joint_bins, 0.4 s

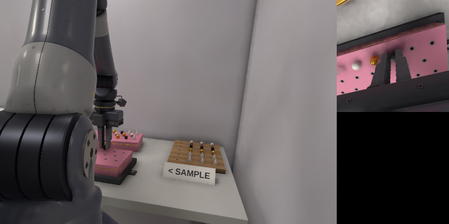R joints -40 27 105 0 48 16, 346 237 929, 1 0 -100, 40 -92 0, 11. Torso joints 507. Base. Camera -51 -260 1174, 83 52 -19, 54 -84 6

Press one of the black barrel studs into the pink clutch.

128 136 130 128 118 128 1 128 128 128 128
